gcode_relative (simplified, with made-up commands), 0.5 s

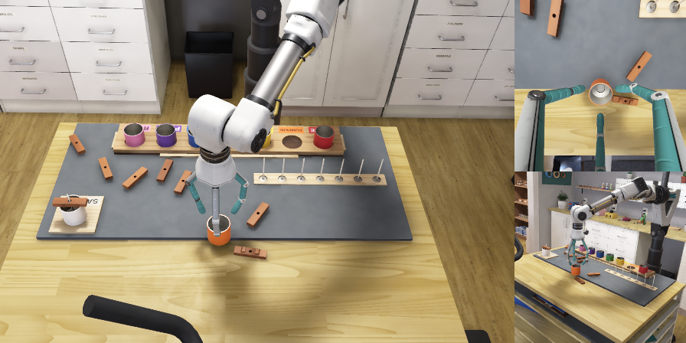R 99 -827 947, 0 0 -100, 97 -24 0, 69, tips 0 -41 199, 35 21 199, -35 21 199. Base. Camera 334 -1473 1818, -15 67 -72, 97 26 3

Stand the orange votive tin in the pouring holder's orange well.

G91 G1 X0.0 Y0.1 Z-14.0 A0.0 B0.0 C0.0 S69.4
